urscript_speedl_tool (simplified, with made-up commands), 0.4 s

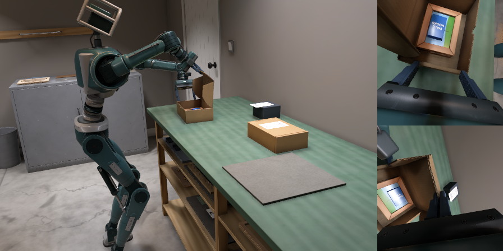R 57 297 1951, 71 68 18, 66 -74 16, 2. L -37 475 2037, 13 86 -50, -97 -1 -26, 93. Base. Camera 560, -2 30 95, 100 5 0

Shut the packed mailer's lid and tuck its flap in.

right: speedl(in_tool([-0.003, -0.053, 0.008, -1.08, 0.02, 0.00]), a=5)
right: rq_move(255)
left: speedl(in_tool([0.000, 0.000, 0.000, 0.00, 0.00, 0.00]), a=5)
left: rq_move(38)
set_base([0.000, 0.000, 0.000])
